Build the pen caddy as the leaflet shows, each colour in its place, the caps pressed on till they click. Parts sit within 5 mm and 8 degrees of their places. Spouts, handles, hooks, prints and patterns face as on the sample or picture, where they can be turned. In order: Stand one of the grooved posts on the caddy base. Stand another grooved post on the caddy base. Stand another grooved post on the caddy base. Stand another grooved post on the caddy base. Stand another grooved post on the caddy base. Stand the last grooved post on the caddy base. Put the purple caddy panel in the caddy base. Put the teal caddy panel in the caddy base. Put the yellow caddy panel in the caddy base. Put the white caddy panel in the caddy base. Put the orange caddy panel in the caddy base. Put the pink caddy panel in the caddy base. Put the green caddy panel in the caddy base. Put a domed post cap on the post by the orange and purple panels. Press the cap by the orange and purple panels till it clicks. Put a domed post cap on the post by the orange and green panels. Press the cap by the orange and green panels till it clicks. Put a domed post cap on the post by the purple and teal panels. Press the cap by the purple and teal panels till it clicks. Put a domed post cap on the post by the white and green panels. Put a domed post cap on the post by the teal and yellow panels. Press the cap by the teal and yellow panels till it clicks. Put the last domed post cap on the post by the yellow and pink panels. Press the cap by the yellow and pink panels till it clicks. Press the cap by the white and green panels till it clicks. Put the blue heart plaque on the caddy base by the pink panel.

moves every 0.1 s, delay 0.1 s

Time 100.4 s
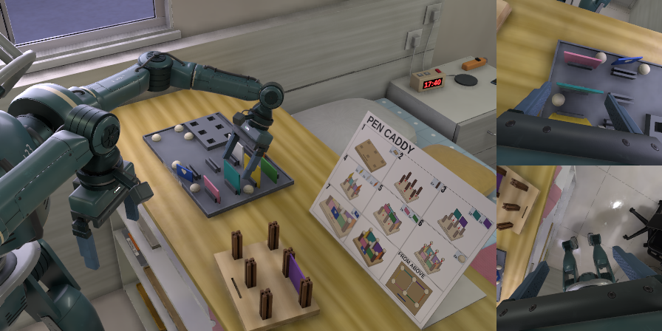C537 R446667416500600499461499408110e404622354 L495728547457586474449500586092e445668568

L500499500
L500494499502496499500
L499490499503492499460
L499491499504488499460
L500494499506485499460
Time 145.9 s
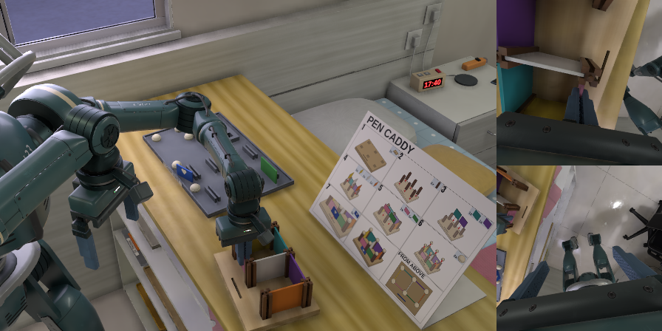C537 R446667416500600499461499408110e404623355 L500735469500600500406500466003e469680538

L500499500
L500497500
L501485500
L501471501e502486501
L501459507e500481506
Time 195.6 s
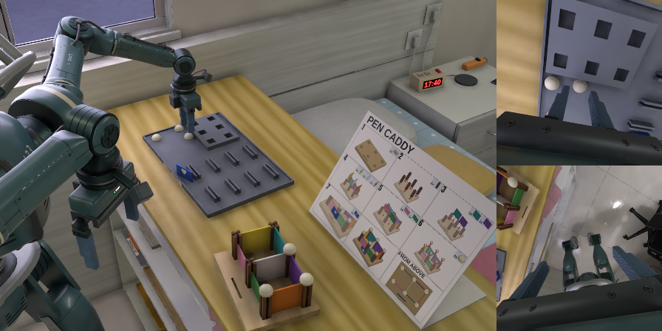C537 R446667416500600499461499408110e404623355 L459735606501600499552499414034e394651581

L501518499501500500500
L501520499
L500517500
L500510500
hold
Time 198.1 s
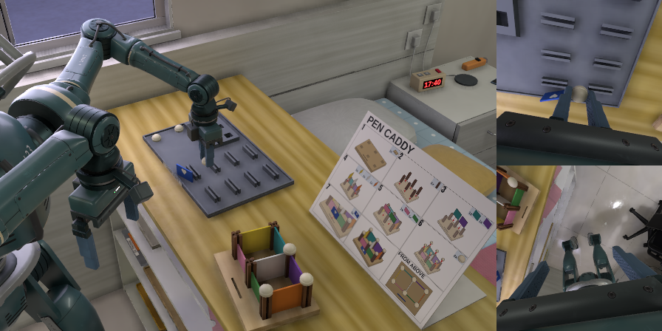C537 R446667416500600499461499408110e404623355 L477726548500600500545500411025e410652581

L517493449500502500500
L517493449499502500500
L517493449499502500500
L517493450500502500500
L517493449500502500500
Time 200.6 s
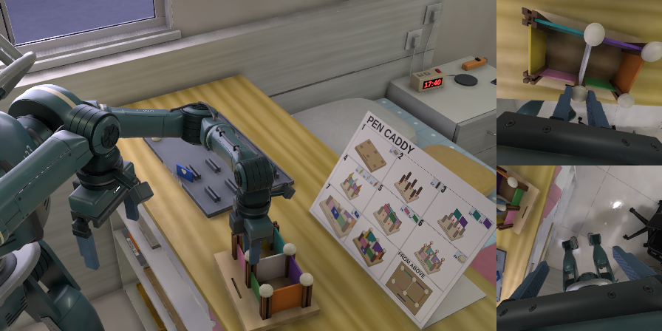C537 R446667416500600499461499408110e404623355 L504720459498600499534500406025e474680526

L500506500
L500506500
L500505500
L500503500
hold
hold
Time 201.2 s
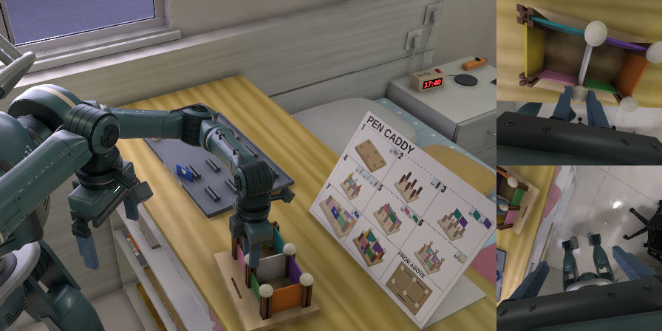C537 R446667416500600499461499408110e404623355 L504722459498600499534499406025e473681526

L500503500500500500510
L500503501500500500509
hold
hold
L500494499501500500500
L500484500501500498500
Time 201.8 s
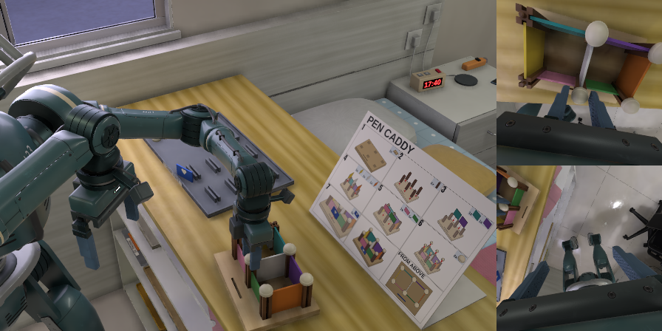C537 R446667416500600499461499408110e404623355 L504723459498600499534499406034e473682527

L500482500501500497466
L500490500
hold
hold
hold
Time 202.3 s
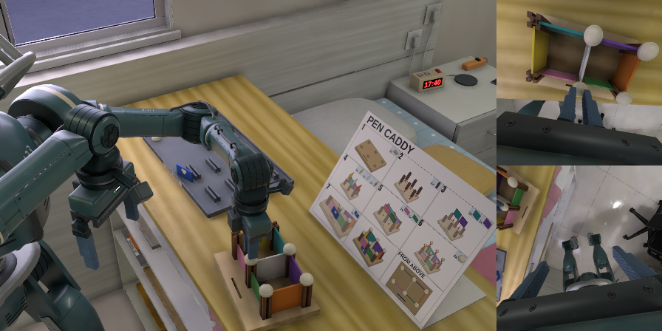C537 R446667416500600499461499408110e404623355 L504718459501600500534500406008e474679526

hold
L500502500
L500504500
L500507500
L499509501e499500503
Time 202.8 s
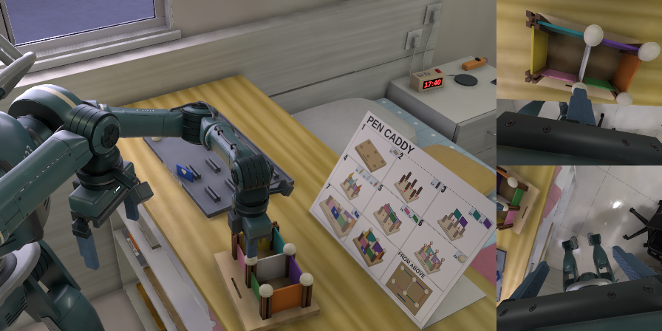C537 R446667416500600499461499408110e404623355 L504718459501600500534500406000e474680526

L499513501
L499516501
L499518501
hold
hold
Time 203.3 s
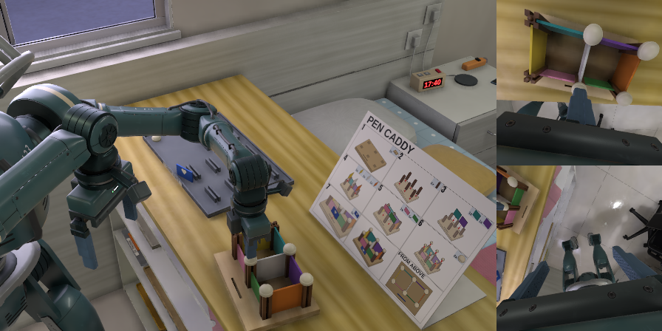C537 R445667416500600499461499408110e404623355 L503719458502600499534498406000e474679526

L499520502
L499522502
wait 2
L500511502
L500500502
L498488506
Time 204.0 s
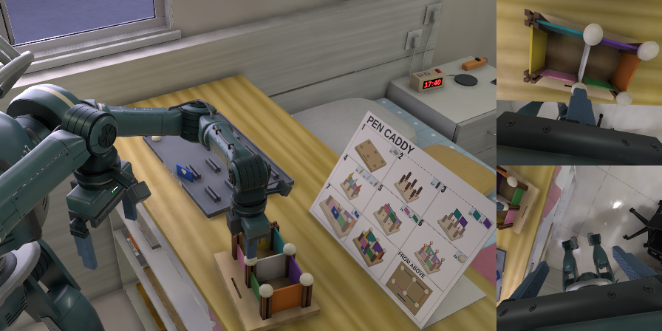C537 R445667416500600499461499408110e404623355 L503719458502600499534499406000e474679526

L494478513500499501532e498486512
L486483527e491488528
L479496541500498500500e482494543
L476504549
L476506550500498500500
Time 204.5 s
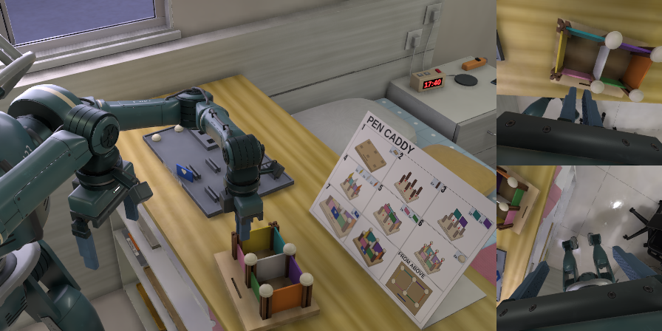C537 R446667416500600499461499408110e404623355 L498713470501600500536500407016e470675538

L475506549500498500500
L475507549500498501500
L476507548500498501500
L476507549
L475506549501498500500
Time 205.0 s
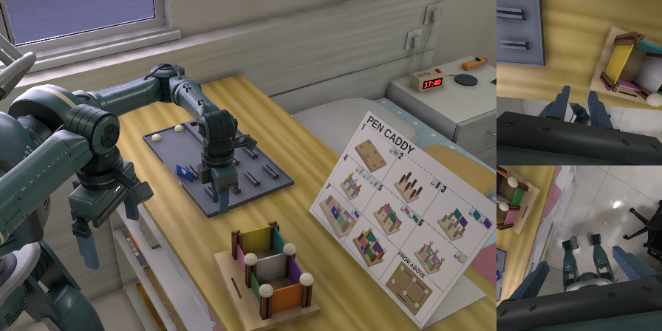C537 R446667416500600499461499408110e404623355 L485716497501600500539499408032e451672563

L475506549
L476507548500498501500
L476507549500498501500
L475507549500498500500
L475506549500498500500e444478506
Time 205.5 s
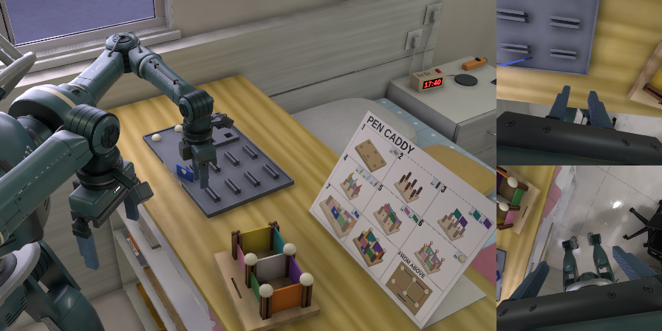C537 R446667416500600499461499408110e404623355 L473720524501600500542500409032e422659579

L476506549500498500500
L476507550500498500500
L475507549501498500500
L475506549501498500500e460490492
L476506549500498501500e465494492
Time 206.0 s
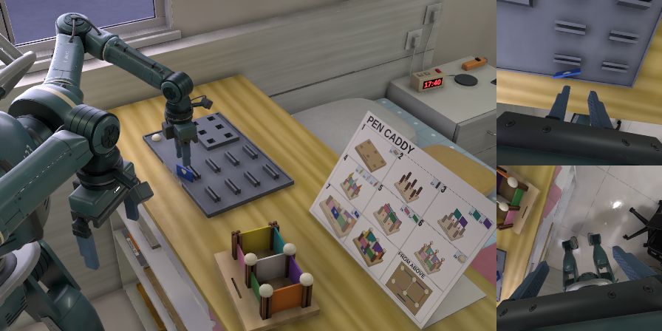C537 R446667416500600499461499408110e404623355 L460724551501600500545499411032e393647580

L476506549500498501500e470495491
L476507548501498500500e474497491
L476507549501498500500e477501493
L476506549500498500500
L476506549500498500500
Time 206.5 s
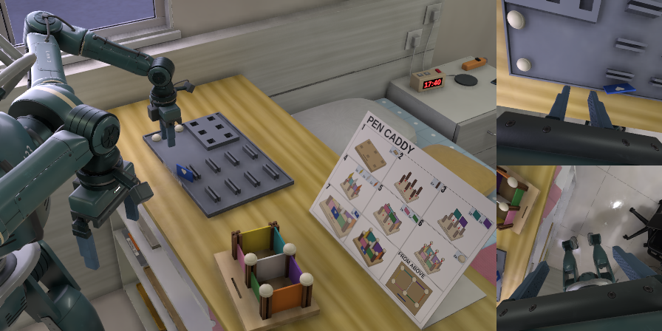C537 R446667416500600499461499408110e404623355 L447727578501600500549499413032e376646576

L476507549501498500500
L477508545501498500500
L484514531
L492518516
L498513506
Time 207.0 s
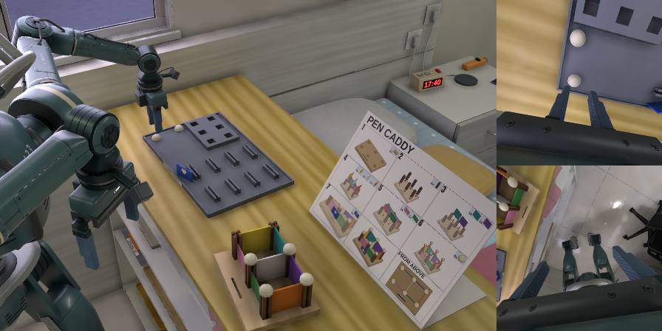C537 R446667416500600499461499408110e404623355 L435732602501600499552499415032e371649574

hold
hold
hold
L500509500
L500518500
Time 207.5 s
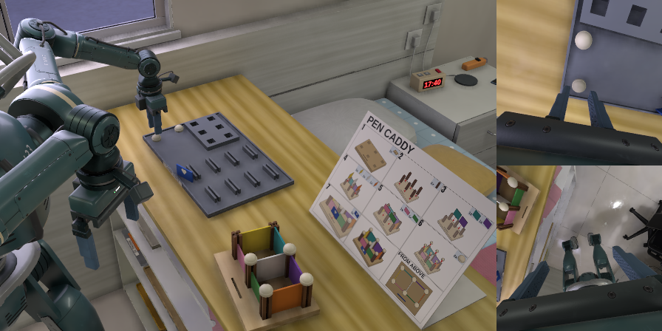C537 R446667416500600499461499408110e404623355 L435736603501600500552500414032e372650575

L500520500
L500516500
L500509500
hold
hold
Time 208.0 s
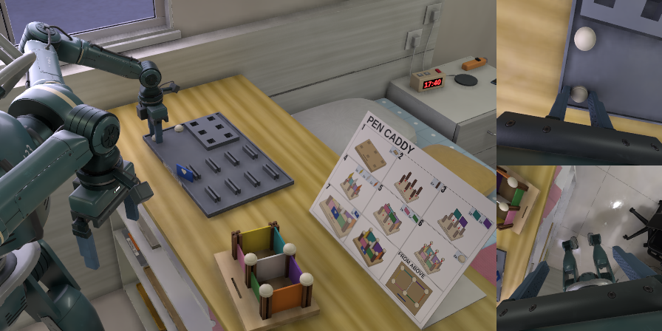C537 R446667416500600499461499408110e404623355 L435744603501600500552500414032e374653576

L500500499500499501468
hold
L500500500500500500500
hold
L500498500e497503499
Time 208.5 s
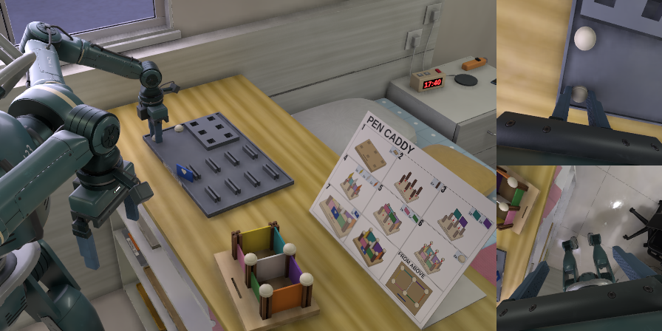C537 R446667416500600499461499408110e404623355 L435744603500600500552500415026e374653577

L502487497
L506475493
L514473480500501500500
L524477468500502500500
L530484460500502500500
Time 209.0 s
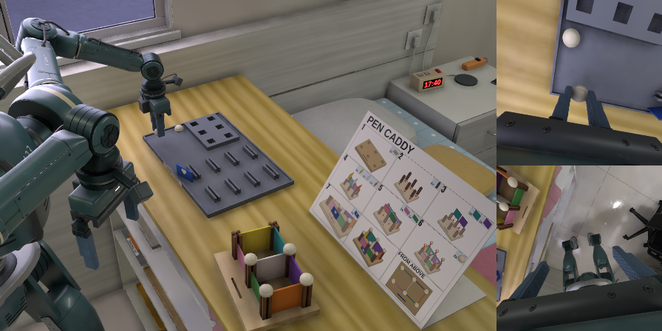C537 R446667416500600499461499408110e404623355 L439734597501600500552500414026e373650575

L532490457499502500500
L533493456499503500500e523502508
L533493457e526506509
L533492457500502500500
L533492456500502500500
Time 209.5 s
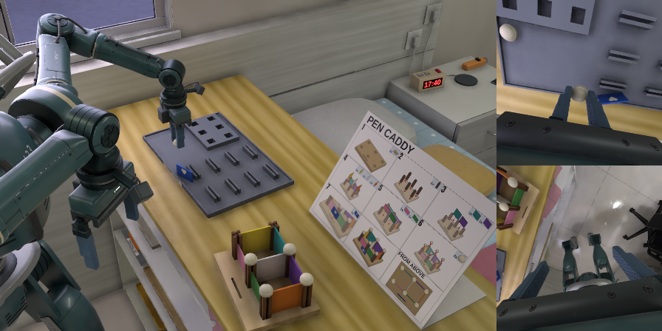C537 R446667416500600499461499408110e404623355 L456728574500600500548500412026e384648578

L532493457500503500500
L532493457
L533493457499502500500
L533492457499502500500
L532492457500502499500
